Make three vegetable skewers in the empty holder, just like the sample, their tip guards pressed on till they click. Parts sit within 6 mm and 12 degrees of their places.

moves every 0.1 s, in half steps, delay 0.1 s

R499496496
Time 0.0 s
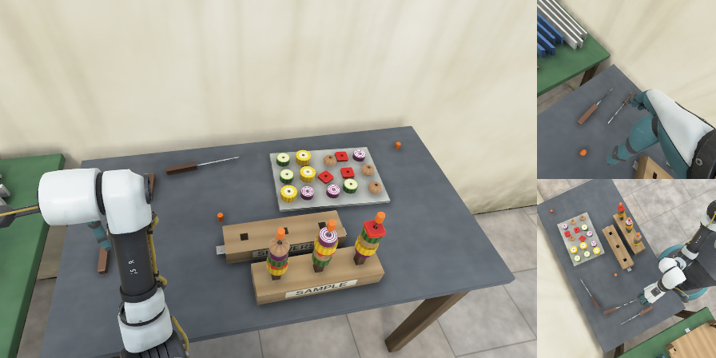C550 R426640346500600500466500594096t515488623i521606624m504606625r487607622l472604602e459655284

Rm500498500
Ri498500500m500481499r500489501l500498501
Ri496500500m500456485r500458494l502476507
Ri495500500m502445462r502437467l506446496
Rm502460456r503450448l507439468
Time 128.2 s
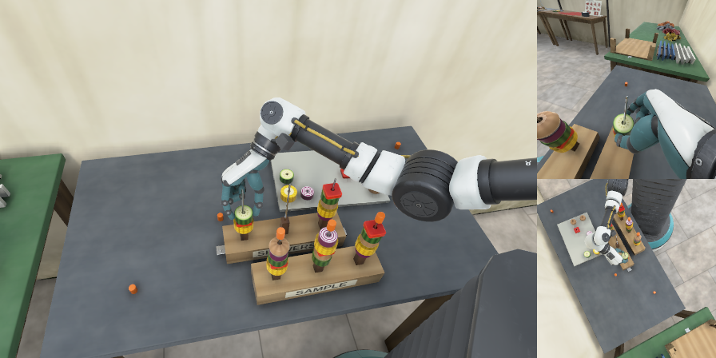C550 R492656363510585449402500482025t515519625i515574626m507545565r490541558l478541552e573609345

Rt500491500i500510500m500500506r501498503l500499504
Rm500499507r500499506
Ri500501500l500500503
R502488506500502500500m500500503
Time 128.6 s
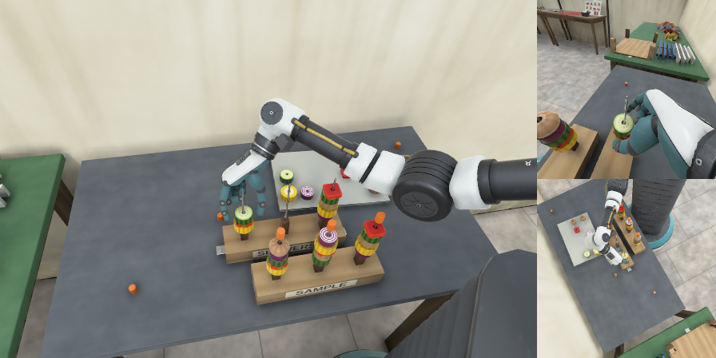C550 R492656363510585449402500482040t515510625i515585626m507544571r490540562l478540556e573609345

R503474518500504500500r500500502l500500502
R514472538500514500500r500500502
R532482555499524498500t500501500i500501500l501499502
R549502564499534496500t500504500i500497500
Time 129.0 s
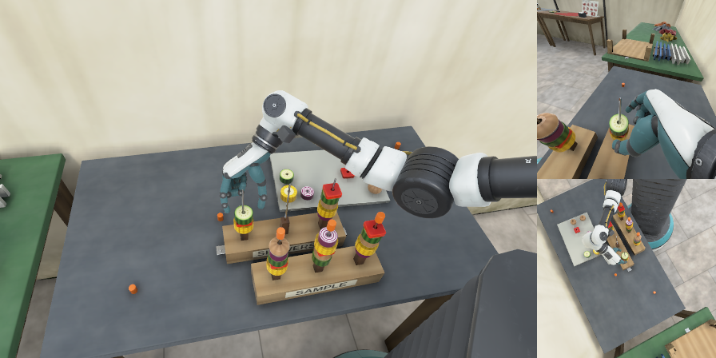C550 R493653367507585448401500486040t515509625i515584626m507544574r490540565l478540558e575609347

R556514566499538496500
R565526566499538498500t500504500
R570532564499538498500t500499500i500500499
R576538562501538497500t500503500i500496500r500500499l500500499
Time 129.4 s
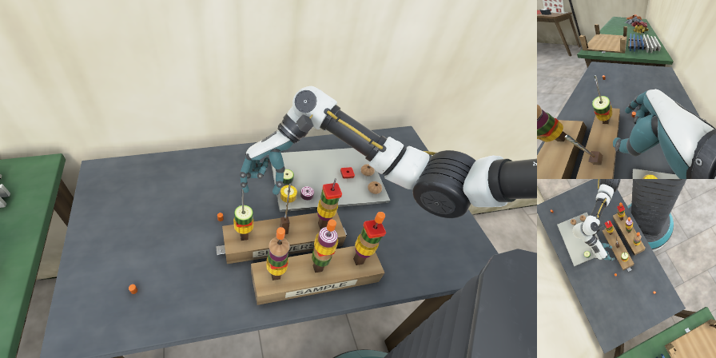C550 R504655381496585447401502511036t515513625i515582626m507544574r490540566l479539560e589616352

R580544561502538499500t500502500i500497500r500501500l501500500
R582548556503536501500t500504500i500496500r500500499
R585550551503536501500t499500500i500499500r500500501
R581552544503532501500
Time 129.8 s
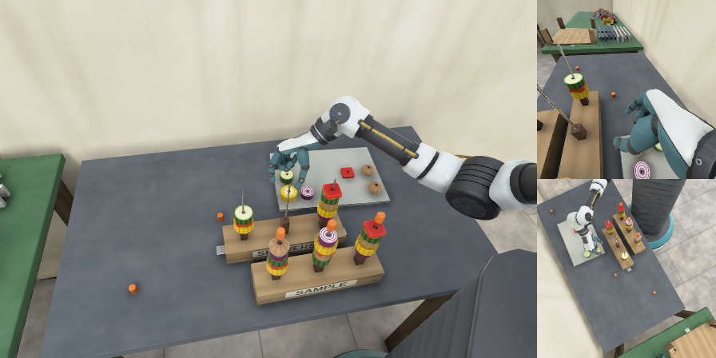C550 R520665394483585451407503537032t515515625i515578626m507544574r490540566l479539559e609622355

R572556536503526503500t500499500
R554550525503520501500
R533540513501512502500r500500499
R514522506
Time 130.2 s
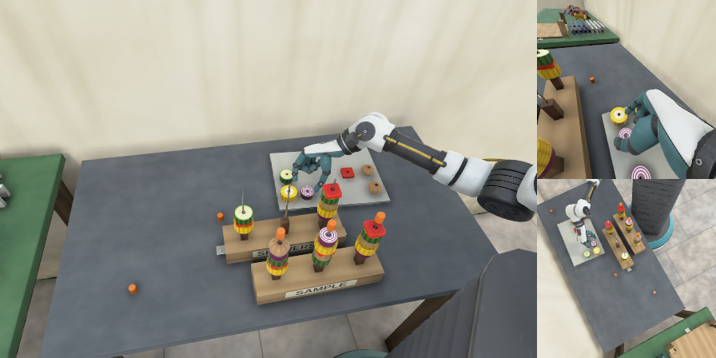C550 R534676403472586456416501555032t515514625i515578626m507544574r490540567l479539560e624623355

R506510500502502499500
R499500498
R499498496500500500500
hold
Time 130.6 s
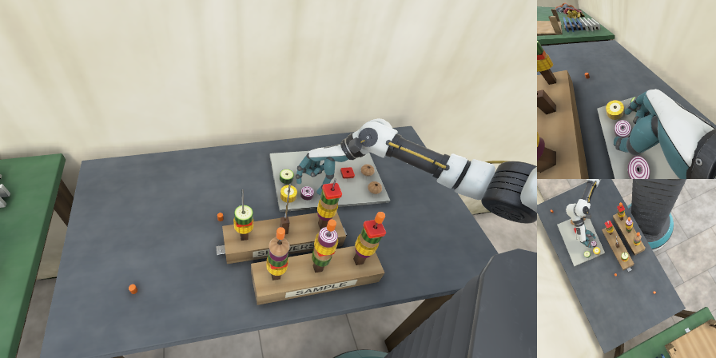C550 R536680404471586458418500557032t515514625i515578626m507544574r490540566l479539560e625624354

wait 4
R499496498
hold
R499496498
hold
hold
R499508498
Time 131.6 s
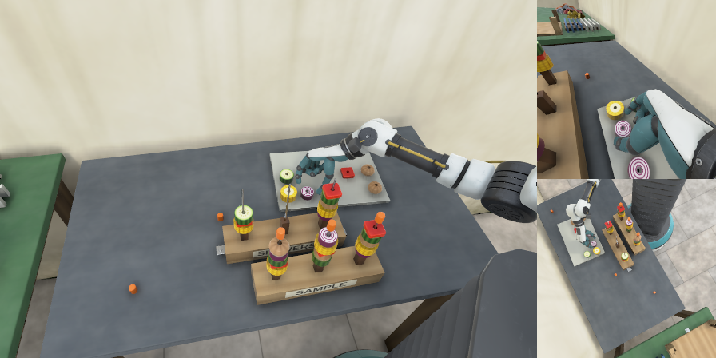C550 R536680404471586457418500557032t515514625i515578626m507544574r490540566l479539560e625623354

R499520498
R499524498
R499520498t500505500i500495500
R499516498
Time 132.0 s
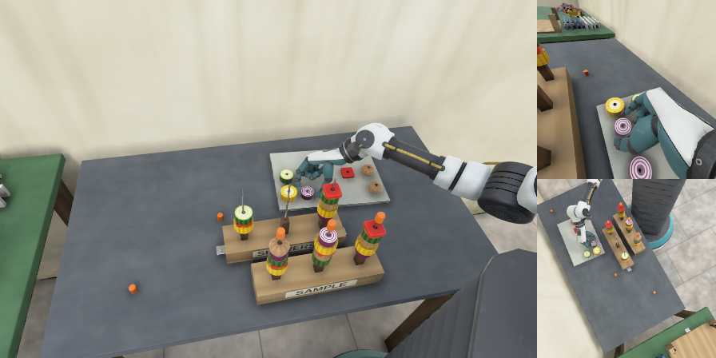C550 R536684404471586457418500557032t515515625i515578626m507544574r490540566l479539560e623624354

R499514498t500505500i500495500
R499506498t500505500i500494500
Rt500504500i500494500
Rt500505500i500494500
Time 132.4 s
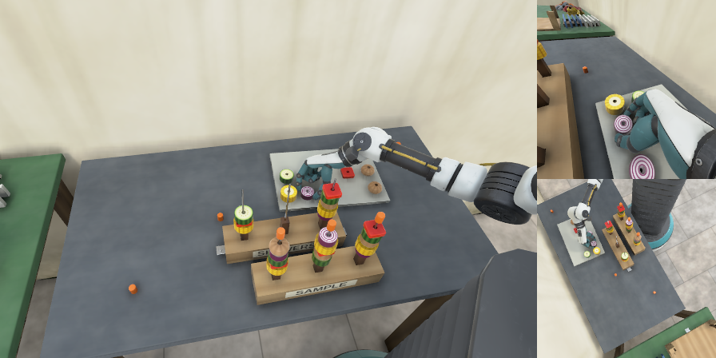C550 R536687404471586457418500557022t515521625i515571626m507544574r490540566l479539560e621624354

Rt500503499i500496499
Rt501507498i501493498m500500498r500501498l500500498
R499486496t501511498i501490497m500500497r500500497l500500497
R496468495t501509498i501492498m500500497r500500497
R489444487502494499500m500500497r500500497l501500497
R478422476500488500500t500508499m500500497r500500497
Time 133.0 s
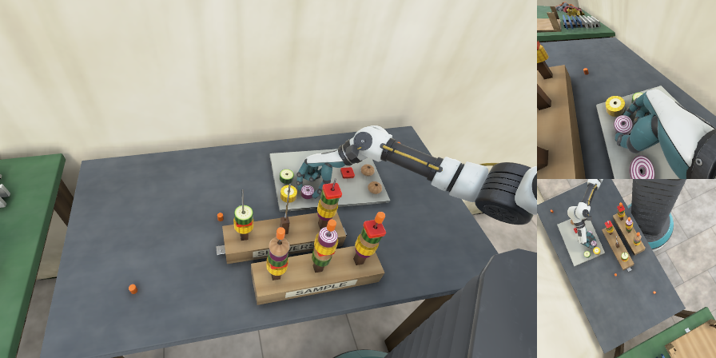C550 R535684404471586457418500557020t515522624i515569625m507544571r490540563l479539557e623624354

R465408467500482500500t500507499m500500497r500500497l501501498
R456404461500478500500m500500497r500500497l500500498
R450402453500474500500i501493499m500500497l500501498
R447406450500472500500t501507499i500494499m500500497r500501498
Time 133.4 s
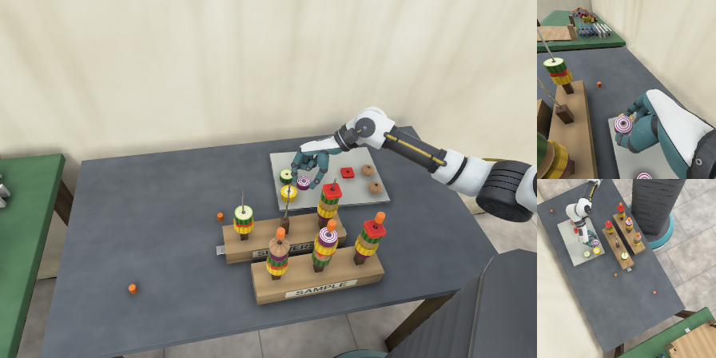C550 R529667398476586455412500547020t515522624i516569625m507544567r490540560l479540554e622623355

R444410448500472500500
R441412445498470501500r500502499l500501499
R438414442498468501500
R435418441500466500500
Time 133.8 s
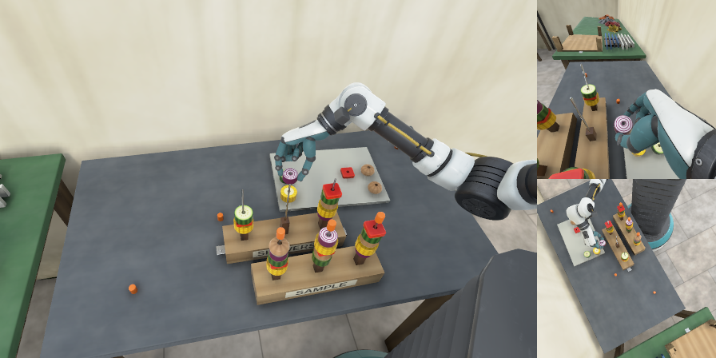C550 R518649387485586451404500528020t515522624i515569625m507544565r490541558l479541553e609622355

R434424437499466498500
R430430432499464498500
R430440432500464500500
R432452436500466500500
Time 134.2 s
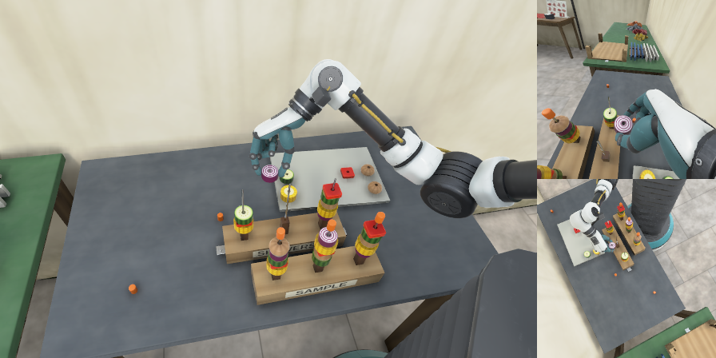C550 R504634375499586448400501504020t515522624i515569625m507544564r490542558l479541552e588616352

R445468446500472500500
R463486461500480500500
R481498479501490502500
R493500490501496502500
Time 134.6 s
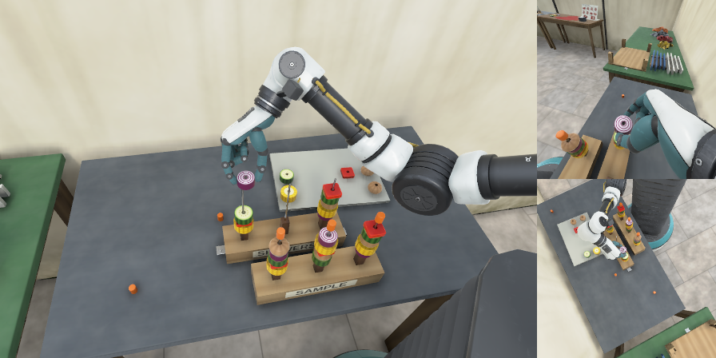C550 R493628364509585449401501484020t515522624i515569625m507544564r490542558l479541552e573607347

hold
hold
R499504496
R499512496499502503500
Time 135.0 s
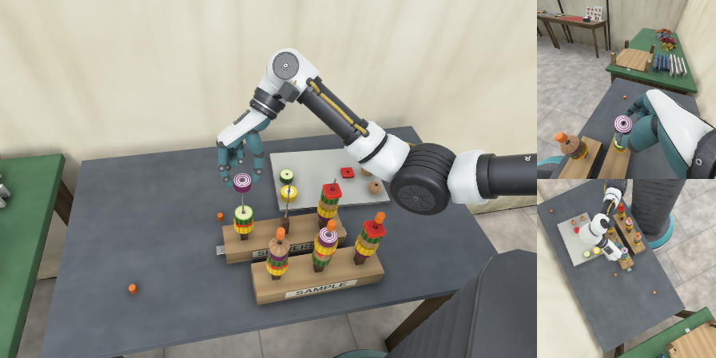C550 R492628363510586449402500482020t515522624i515569625m507544564r490542558l479541552e572606347

R499518496
R502518499501500502500
R501520497t499506499m500500501l500500501
R501526497
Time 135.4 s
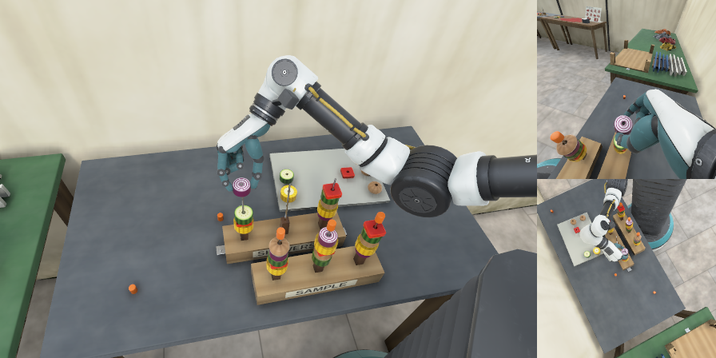C550 R492632363508585449402499482020t515522624i515569625m507544564r490542558l479541552e572607346

R501542496
R501556497
R503562497
R501554497
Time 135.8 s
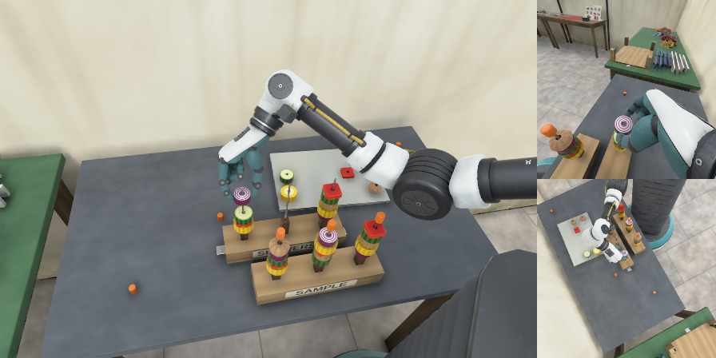C550 R492640363509586449402499482020t514522624i515569625m507544565r490542558l478541553e573609346

R501538496
R501522496t501505499i501495499
R501510496t500502500i500498500
R501502497t500499500i500501500
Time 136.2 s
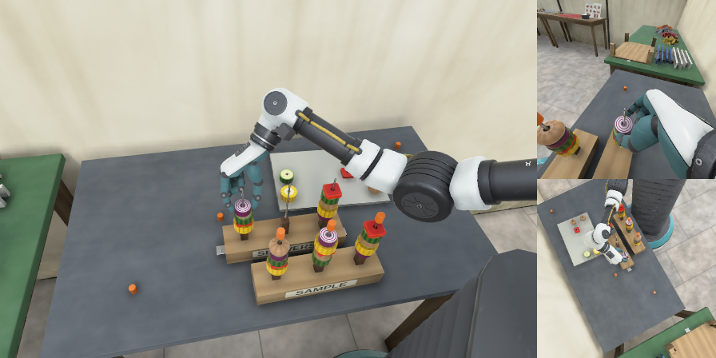C550 R492650363509586449402499482020t514522624i515569625m507544565r490542558l478541553e574609345

Rt500497500i500503500
Rt500495500i500505500
Rt501489500i500513500m500499504r500500502l500499502
Rt501492500i500510500m500500506l500498503
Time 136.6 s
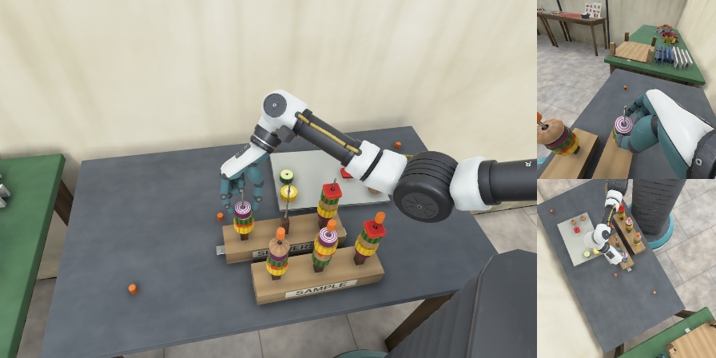C550 R492650363508586449402499482025t514519624i515572626m507544565r490542558l478541553e574609345

Rm500500506r500497504l500499502
Rm499500505r500497504l500500502
R501488504
R500474513r500500502l500500502
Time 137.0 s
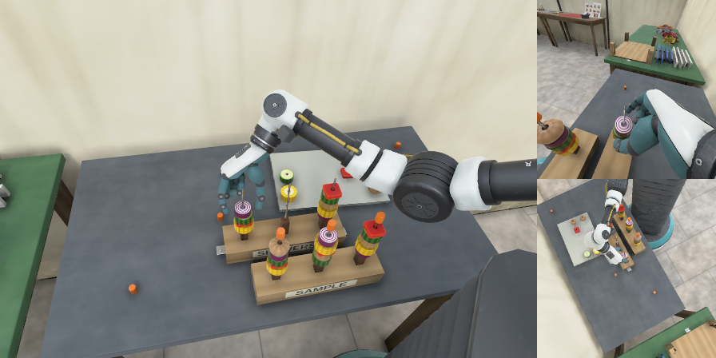C550 R492650363508586449402499482037t514511624i515582626m507544572r491539562l478540556e574609345

R510468532r500500502
R529474554500502500500t500502500i500499500r500501503l501499503
R553494567501504502500t501504500i501497500r500501502
R569516566t501508500i501492500m500500498r499501499l501500500
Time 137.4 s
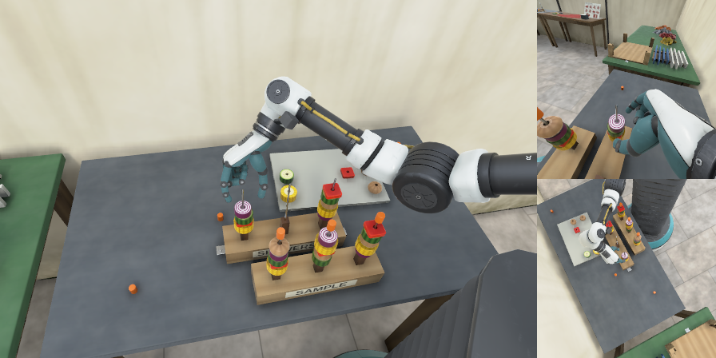C550 R494646370508586449402499483037t515511624i515582626m506543574r491539565l478539558e575607350

R581534558501502502500t500503500i500497500m501500500r499500500l501500500
R583540551501504502500t500499500i500501500m500500501l500500501
R586544546503504501500r500500501l500500501
R587544544504502501500
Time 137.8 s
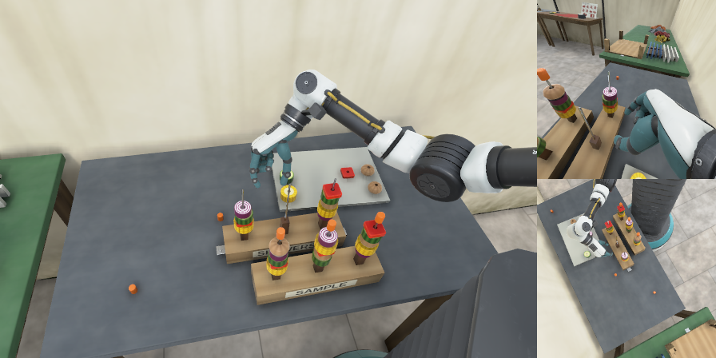C550 R509652383506586449401498485030t515516624i515578626m506543574r490540566l479539559e587611357

R588542540504502501500t500499500
R590540539504502501500
R593538536504502501500
R595534535504500501500
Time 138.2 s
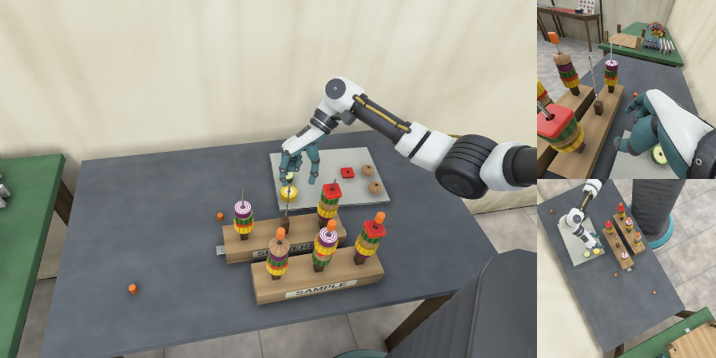C550 R528662392504587452401497487033t515514624i515580626m506543574r490540566l479539560e603614362

R596532533506500500500
R598530530506500500500
R599528528508500500500
R601524527508498500500
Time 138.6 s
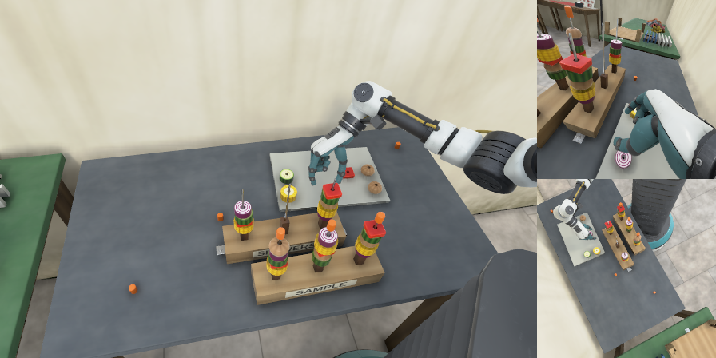C550 R547669400504589455401497487033t515514624i515580626m506543574r490540566l479539560e619615366

R603522527508498500500
R602518525508496500500
R597516522508496500500
R589514518510496499500
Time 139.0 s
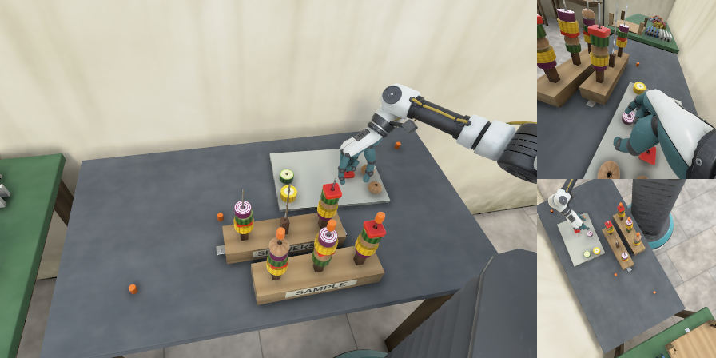C550 R569675406505592461401499485033t515514624i515580626m506543574r490540566l479539560e636611369

R573514511508496500500
R545514505504496499500
R521510502502498499500
R506504500
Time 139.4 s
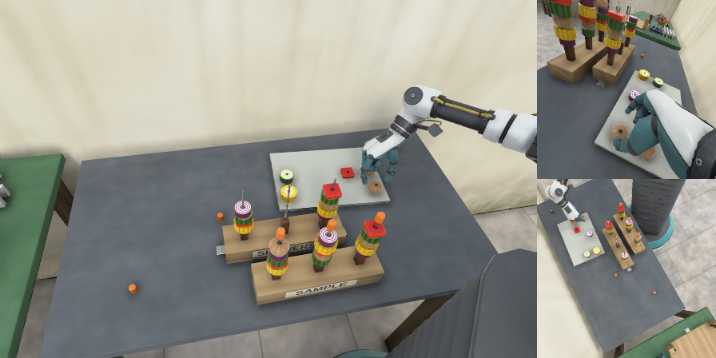C550 R584678409506594466402500482033t515514624i515580626m506543574r490540566l479539560e646606370

hold
hold
R499498498
R500508500
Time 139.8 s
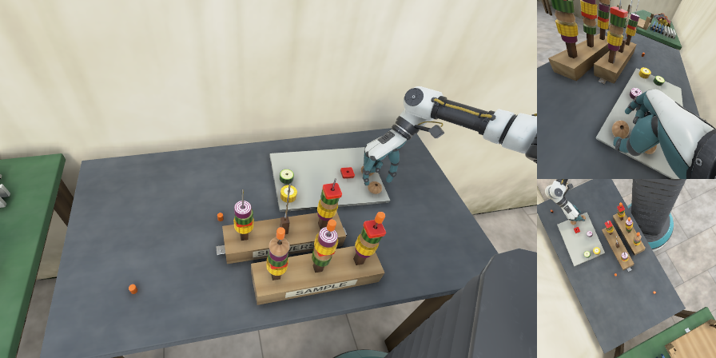C550 R585679409506594466402500482033t515514624i515580626m506543574r490540566l479539560e646606370

R498518501
R496524499
R497522497t500505500i500495500
R499518496
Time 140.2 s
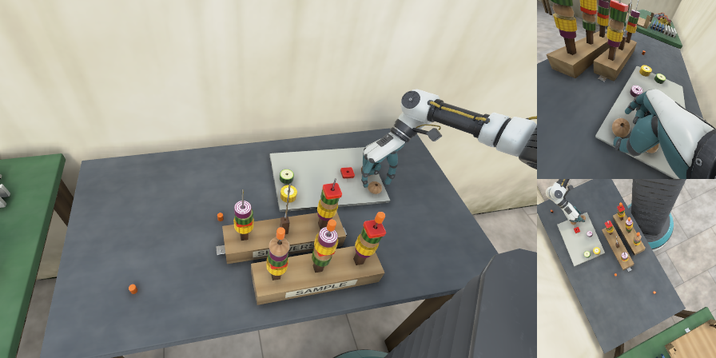C550 R584683410506594466402500482033t515514624i515580626m506543574r490540566l479539560e643608369

R499514496t500505500i500495500
Rt500504500i500494500
Rt500504500
Rt500504500i500494500
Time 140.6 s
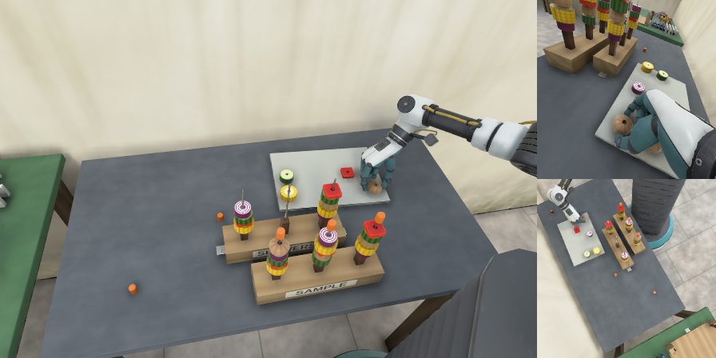C550 R584686410506594466402500482025t515519624i516574626m506543574r490540566l479539560e640610369

Rt500502499i500496499
Rt500506499i500492498m500500498r500500498l500500498
R497488497t501510498i501490497m500500497r500500497l501500497
R492470494t501509499i501492499m500500497r500500497
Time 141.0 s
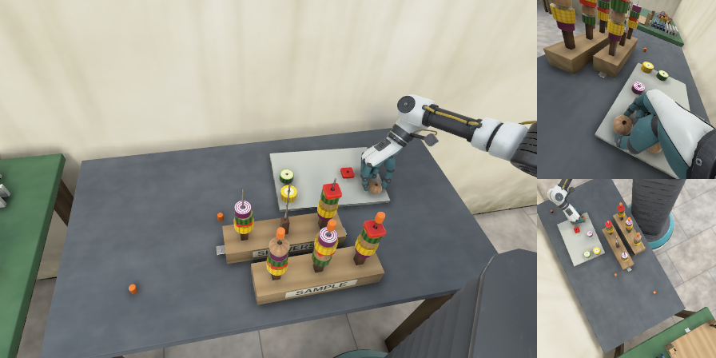C550 R584686409506594466402500482022t515520624i515570625m506543573r490540565l479539559e640610369

R472454486498498501500t500509499m500500497r500500497l501501497
R448444474496496501500t500508499i500494499m500500497r500500497
R424440465494494502500t500507499m500500497r500500497l500500498
R410440461494492500500m500500497r500500497l500500498
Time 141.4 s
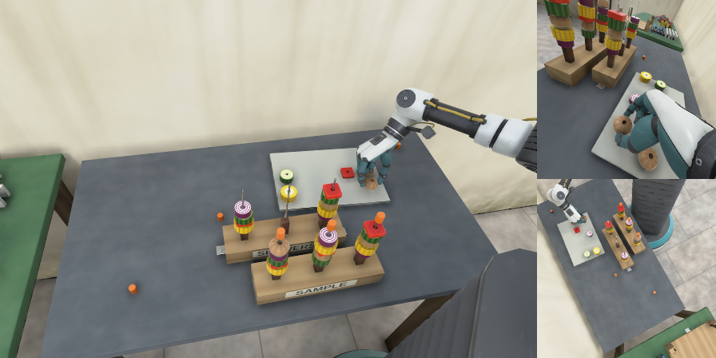C550 R577677406506593465402499480021t515521624i515570625m506543569r490540561l479540555e642609369

R405444458492492502500m500500497l500500498
R403446457494492502500i501494499r500501498l500501498
R405446458494492502500t500506499i501495499m500501498
R405446458496492501500r500502499
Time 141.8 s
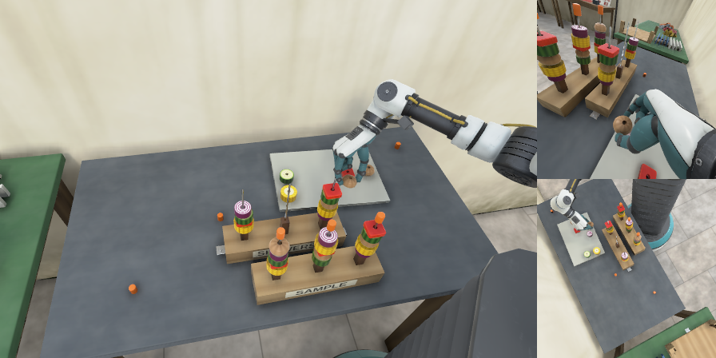C550 R560668399507592461403497475021t515521624i515570625m506543566r490540559l479540553e632613368

R407446458496492501500
R407444456498492501500
R407442456500492500500
R408440455500492500500
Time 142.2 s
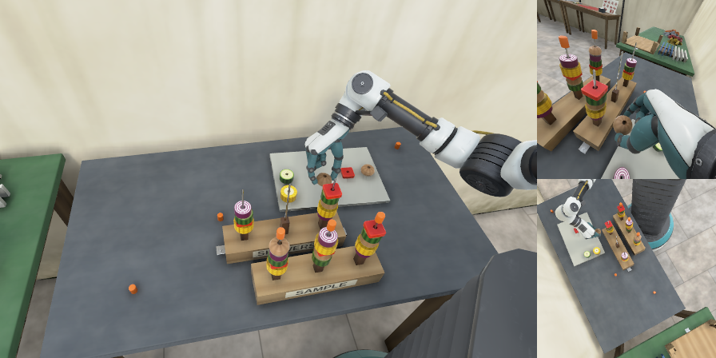C550 R538656390509591459405496469022t515521624i515570625m506544565r490542558l478541552e615616364

R410438455500492500500
R412438454502492499500
R414436452504494501500
R417434450504494501500
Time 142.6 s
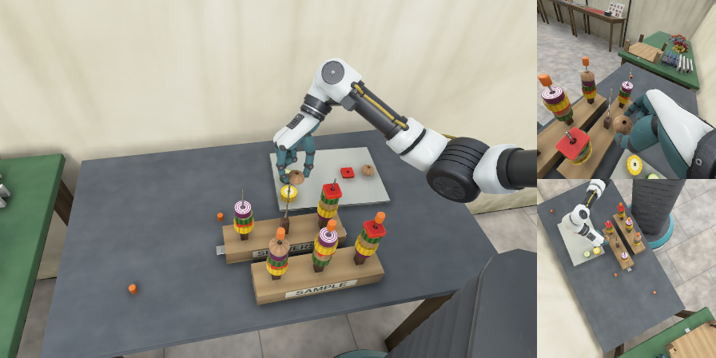C550 R519644381512591461407497464022t515521624i515570625m506544565r490542558l478541552e595614359

R419432448504494501500
R420434445506492500500
R424440444506494500500
R428446443508496500500
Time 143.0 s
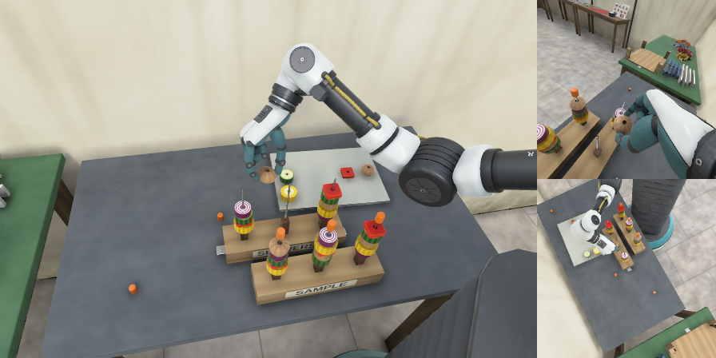C550 R502631371514593465409498459022t515521624i515570625m506544565r490542558l478541552e578608352

R445466450508496500500
R466494467
R486510483
R496508495
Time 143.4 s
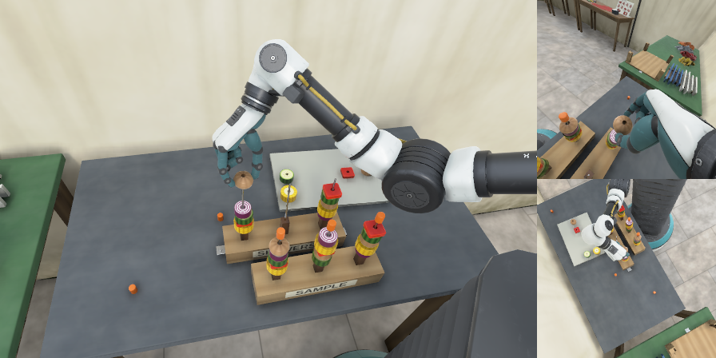C550 R492627363515594469410500457022t515521624i515570625m506544565r490542558l478541552e567602345

hold
hold
R501496496
hold
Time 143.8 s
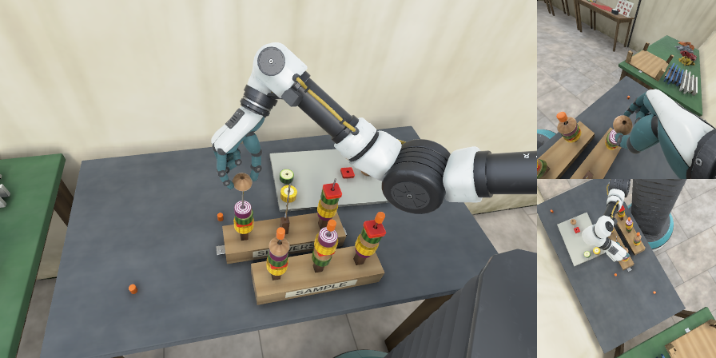C550 R492628363515594468410500457022t515521624i515570625m506544565r490542558l478541552e566602345

hold
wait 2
R503498497
hold
hold
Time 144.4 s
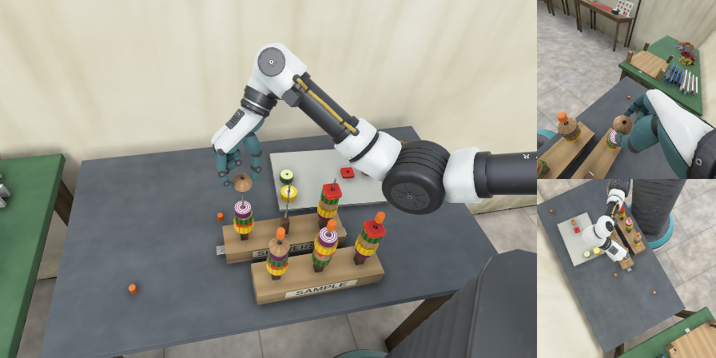C550 R492628363515594468410500457022t515521624i515570625m506544565r490542558l478541552e567603344

hold
R501504497
R500512500
R500516500
R499516498
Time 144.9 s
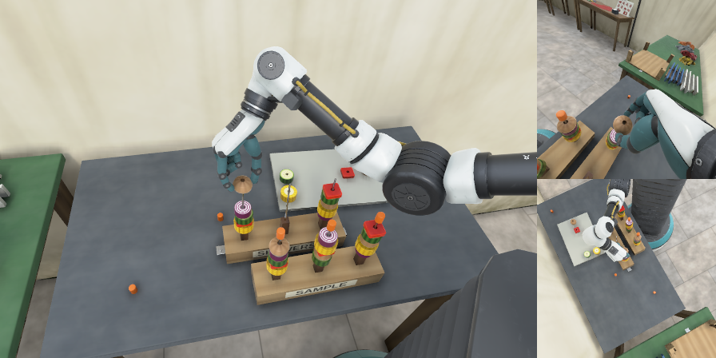C550 R492630363515594468410500457022t515521624i515570625m506544565r490542558l478541552e567603344

R501516496500500500500
R501520496
R501528496
R503538497
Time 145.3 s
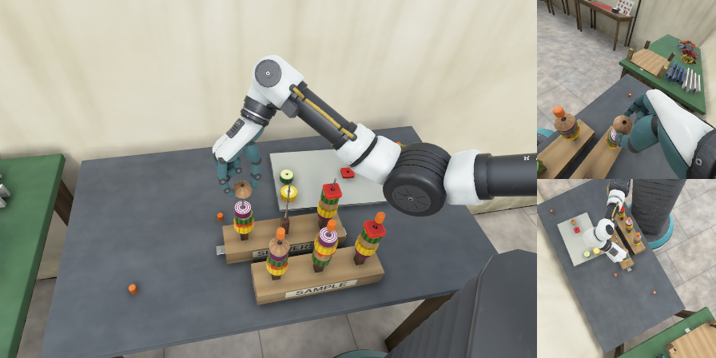C550 R492634363515594468410500457022t515521624i515570625m506544565r490542558l478541552e567604344

R503546497
R501546497
R501534497
R501520497t500505499i501496499
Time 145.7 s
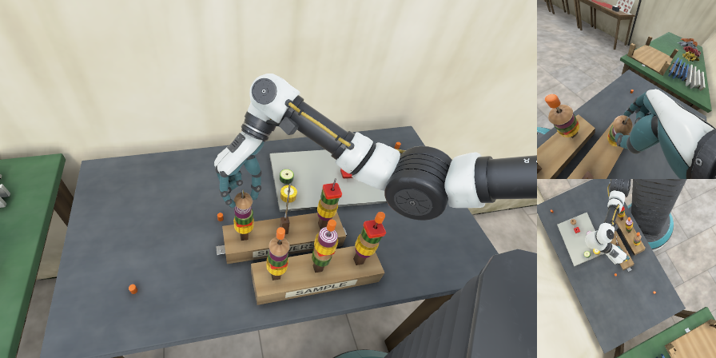C550 R492644363515594468410500457022t515521624i515570625m506544565r490542558l478541552e568605343

R501508497t500502500i500499500
R501502496t500499500i500501500
Rt500497500i500503500
Rt500495500i500505500
